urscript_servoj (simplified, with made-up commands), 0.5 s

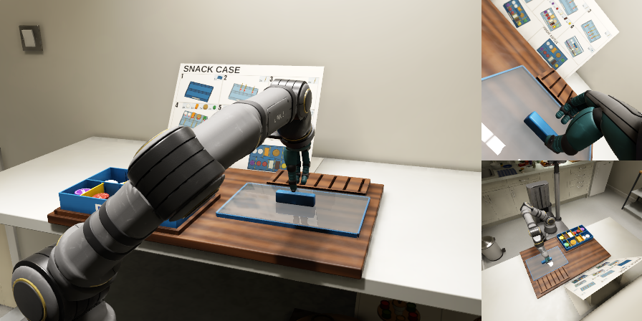R joints -81 -47 -85 93 -45 55 -4, 478 -225 77, 0 -1 -100, 100 -1 0, 30, tips 13 18 104, 18 61 105, 3 61 105. Torso joints 392. Base. Camera -365 -441 406, 88 35 -31, 36 -93 -2
servoj([-1.4167, -0.8231, -1.4877, 1.6196, -0.7842, 0.9556, -0.0695])
rq_move(159)
set_thumb([0.013, 0.018, 0.104])
set_index([0.018, 0.061, 0.105])
set_middle([0.003, 0.061, 0.105])
set_torso([0.392])
set_base([0.000, 0.000, 0.0000])

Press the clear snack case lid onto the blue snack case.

servoj([-1.4021, -0.8261, -1.4955, 1.6593, -0.7931, 0.9225, -0.0594])
rq_move(158)
set_thumb([0.013, 0.019, 0.104])
